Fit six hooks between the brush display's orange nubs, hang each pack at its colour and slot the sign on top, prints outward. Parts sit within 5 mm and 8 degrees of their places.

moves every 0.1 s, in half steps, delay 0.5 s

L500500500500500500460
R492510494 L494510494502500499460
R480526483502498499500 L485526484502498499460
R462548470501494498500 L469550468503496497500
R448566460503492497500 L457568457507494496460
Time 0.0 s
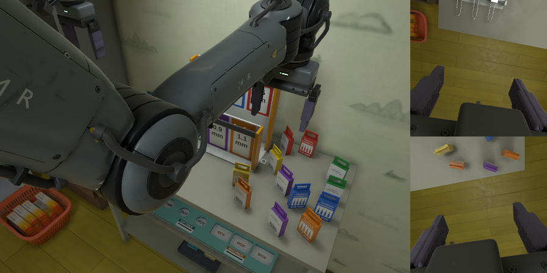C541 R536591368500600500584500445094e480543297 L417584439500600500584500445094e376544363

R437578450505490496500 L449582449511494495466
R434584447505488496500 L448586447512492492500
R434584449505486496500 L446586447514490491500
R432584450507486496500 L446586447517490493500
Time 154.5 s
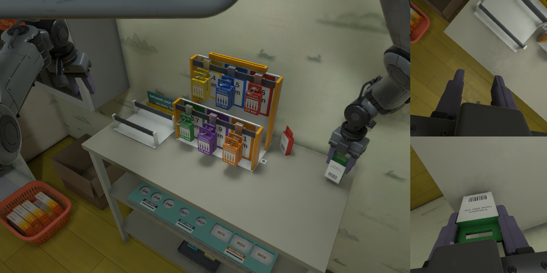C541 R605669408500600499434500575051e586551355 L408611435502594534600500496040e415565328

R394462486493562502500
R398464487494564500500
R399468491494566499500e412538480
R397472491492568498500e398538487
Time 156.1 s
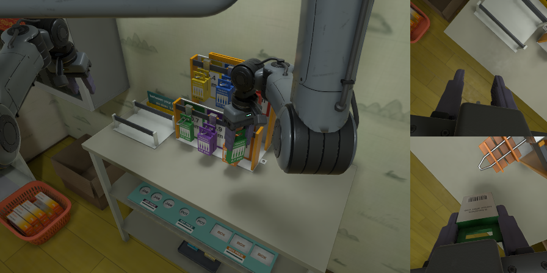C541 R518639402493600493590509543051e534565324 L408611435501594534600500496040e415565328

R422540571501556494500
R429546579503552495500
R436548581503542495500
R445548581505532497500
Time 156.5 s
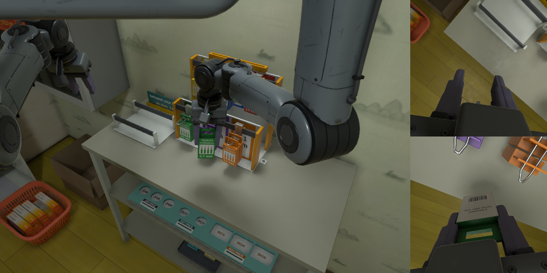C541 R496642409494600495600505495051e538567332 L408611435501594534600500496040e415565328

R456538567505518497500
R472526547
R486514523
hold
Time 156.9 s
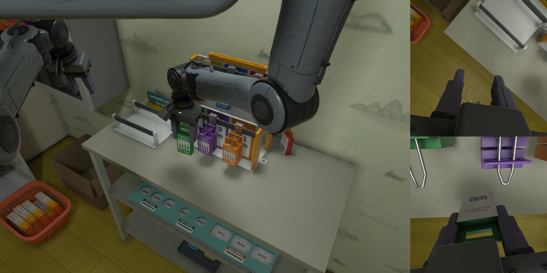C541 R480652425498600497589501454051e531569353 L408611435501594534600500496040e415565328

hold
hold
hold
hold
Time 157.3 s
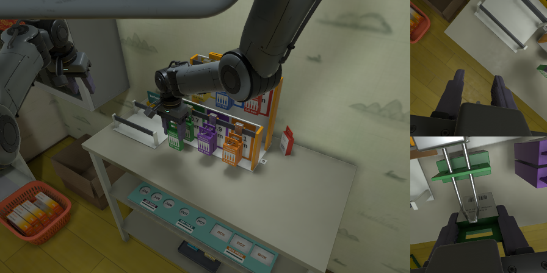C541 R471660438500600499583500444051e519564372 L408611435501594534600500496040e415565328

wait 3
R508498510
R517498523
R521502530
R519506530
R515506524
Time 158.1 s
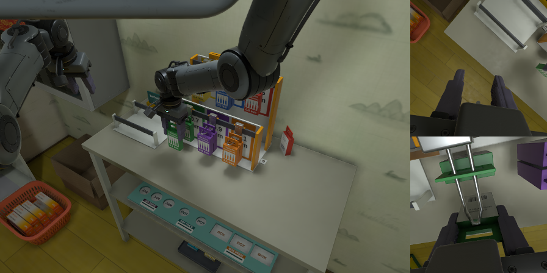C541 R471660438500600500583500445051e518564373 L408611435501594534600500496040e415565328

R512504519
R506502510
R501502502
R500502500
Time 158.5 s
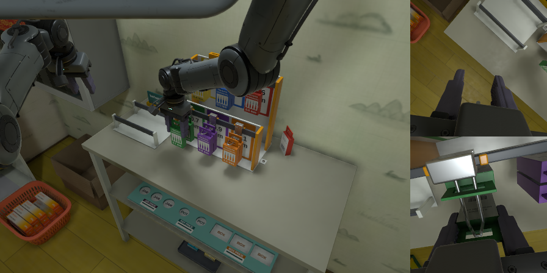C541 R474660443500600500583500445051e518563375 L408611435501594534600500496040e415565328

hold
hold
hold
R500500500500500498517
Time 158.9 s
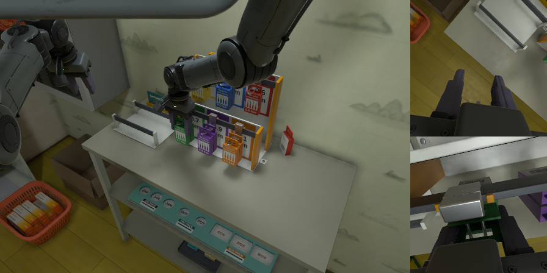C541 R477661447500600500583500445051e518561379 L408611435501594534600500496040e415565328

hold
hold
hold
hold
hold
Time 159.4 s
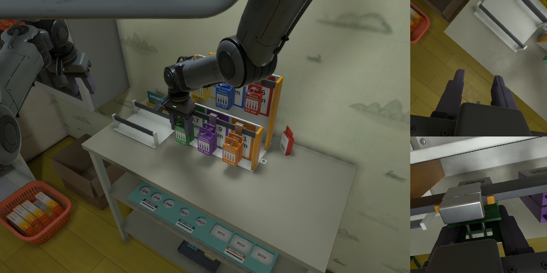C541 R477661447500600500583500445051e518561380 L408611435501594534600500496040e415565328

hold
hold
hold
hold
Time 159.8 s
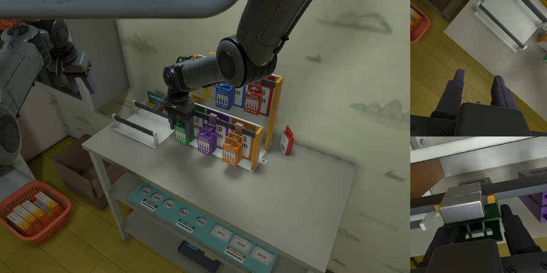C541 R477661447500600500583500445067e518561380 L408611435501594534600500496040e415565328

R488486483
R476470463500498500497
R476456447502496500500
R487444445502494500500
R520440453502490500500
R555440469504486499500
R594446480507482498497
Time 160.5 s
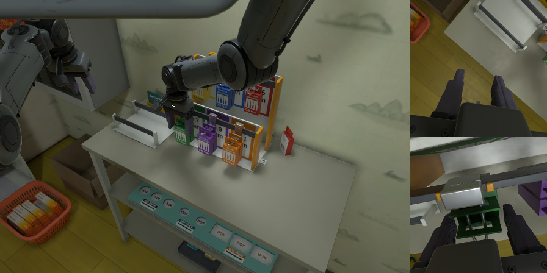C541 R475659444500600500584500445068e518562378 L408611436501594534600500496040e415565328

R616456490509480498500
R629466497509476496497
R632472500511474497500
R631480502513474497497e551492443
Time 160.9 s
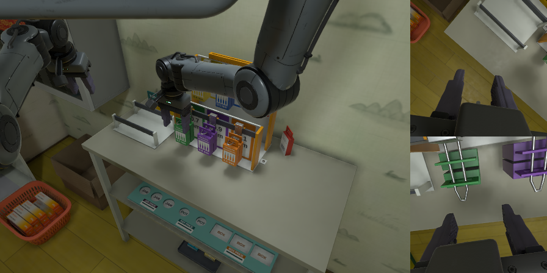C541 R476646434500600502587501450065e526567363 L408611435501594534600500496040e415565328

R631488502514474495500
R631494504514472495497
R629500504513472497500
R629508504513474499497
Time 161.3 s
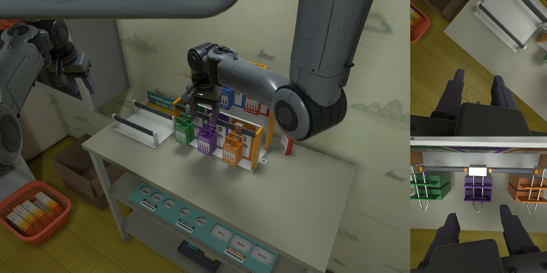C541 R501637432501600510594503466059e541569349 L408611435502594534600500496040e415565328

R628516509511476499500e543488492
R624530515511476497497e564484510
R620544524511478497500
R601564532511480499497
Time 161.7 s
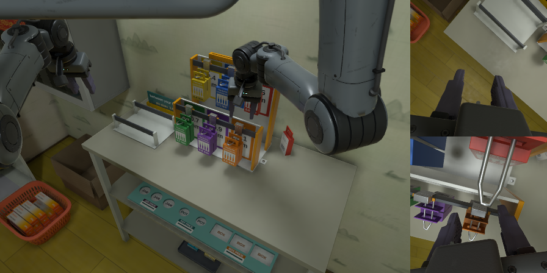C541 R531634432500598520599503487053e550567337 L408611435501594534600500496040e415565328

R581574539508484500500
R555566536506490500497
R530550528505494497500
R511528513500496498497
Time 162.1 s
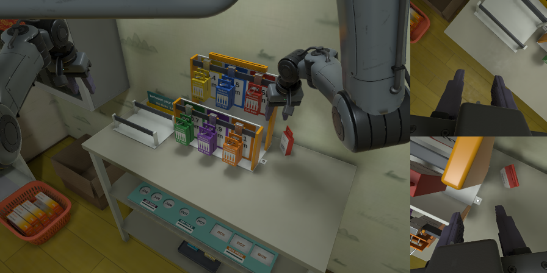C541 R559640435497596529600501507047e559564335 L408611435501594534600500496040e415565328

R503508505
R501498502500500500497
hold
R498504500
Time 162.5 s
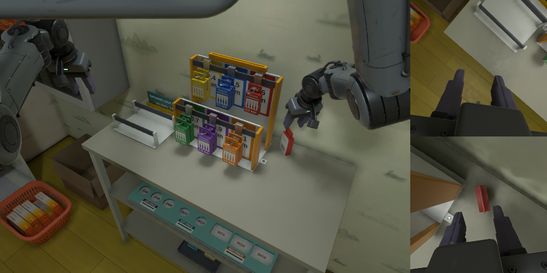C541 R575654442494594534599500517041e569562346 L408611435501594534600500496040e415565328

R497518503
R498536508
R498554510
R498564510500500498497
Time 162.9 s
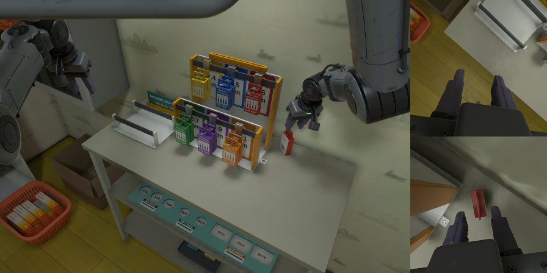C541 R576656444493594534598500519035e569561350 L408611435501594534600500496040e415565328

R496556507500500498496
R499542506500500500500
R501522502
R500506502500500500497
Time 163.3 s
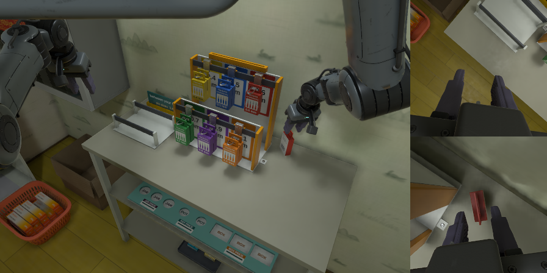C541 R576662445493594534598500519035e568562352 L408611435501594534600500496040e415565328

hold
R500500500500500500497
hold
R500500500500500500497
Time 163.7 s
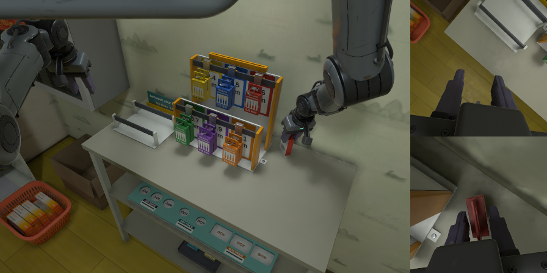C541 R575673446494594534598500519031e565562363 L408611435501594534600500496040e415565328

hold
R500500500500500500497
hold
hold
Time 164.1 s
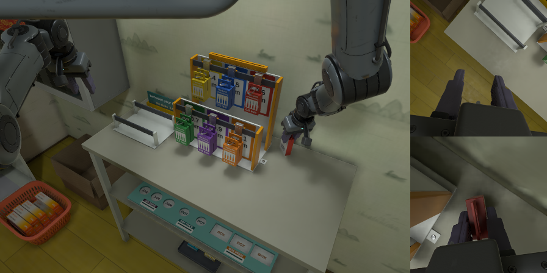C541 R575674446494594534598500519025e565562364 L408611435501594534600500496040e415565328

R502486499500508500496
R505472497500520502509
R510472484497540503500
R515476475497562503500
R518484468496574501500
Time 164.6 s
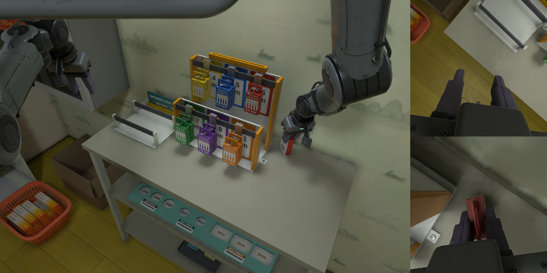C541 R575674446494594534598500519021e565562364 L408611435501594534600500496040e415565328

R521490466496578501500
R523494467498580500500
R523500467497580497500
R521502466497580497500
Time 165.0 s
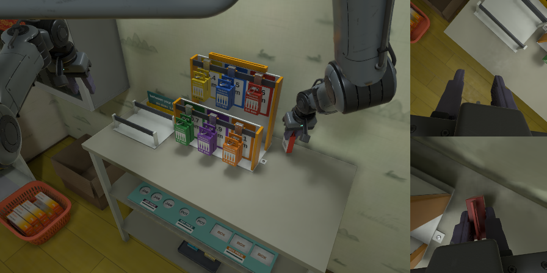C541 R576669445498594533600501502021e564563357 L408611435501594534600500496040e415565328

R518500468497580497500
R517500465497580497500
R515500465497580497500
R511502466497580495500
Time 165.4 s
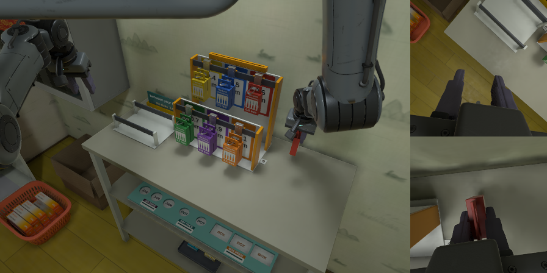C541 R581666438515595527584502445021e554567348 L408611435501594534600500496040e415565328

R507506463499580496500
R502512459499578496500
R498516460499572496500
R496516468501558496500
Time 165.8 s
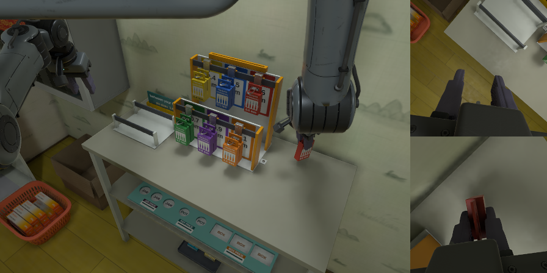C541 R585666429528595510536499407021e545568350 L408611435501594534600500496040e415565328

R498514475501540496500
R500508485501520496500
hold
R500500500
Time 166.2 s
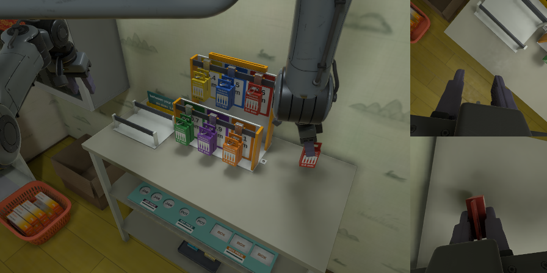C541 R587668421531595490475498403021e540568358 L408611435501594534600500496040e415565328

hold
hold
hold
R500508500
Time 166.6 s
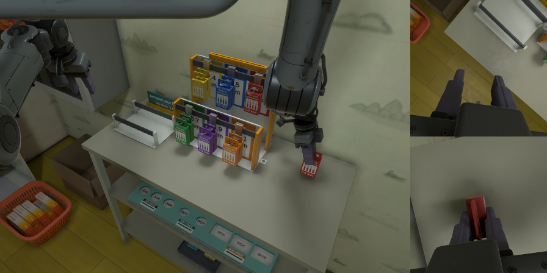C541 R586671415529594482445501416021e537568364 L408611435501594534600500496040e415565328

R500514500
R500514502
R500510500500500502500
hold
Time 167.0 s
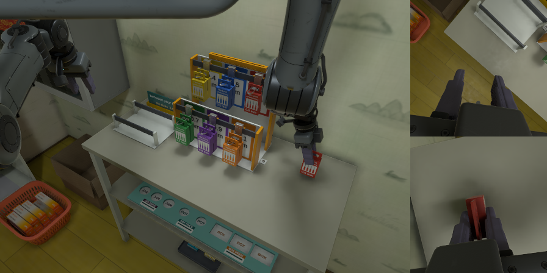C541 R586671415529594482445501416021e537568364 L408611435501594534600500496040e415565328

hold
R500500500
hold
R500500500500500500517
